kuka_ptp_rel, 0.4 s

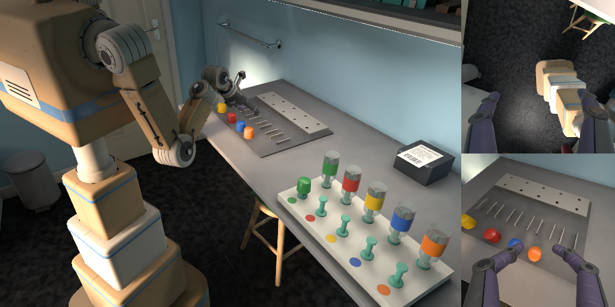R joints 6 9 -8 119 11 -83 94, 471 -298 126, 65 -7 -76, -8 -100 2, 47, tips 0 -32 146, 0 31 146. L joints 104 33 -95 137 -84 10 -76, 272 215 200, 0 0 -100, 0 -100 0, 126, tips 0 75 146, 0 -74 147. Torso joints 652. Base. Camera -397 -902 671, 64 51 -57, 60 -80 -4

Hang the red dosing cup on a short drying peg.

R: PTP_REL {A1 4.83, A2 2.48, A3 -19.01, A4 -12.49, A5 7.51, A6 11.82, A7 6.79}
R: GRIP(46.8)
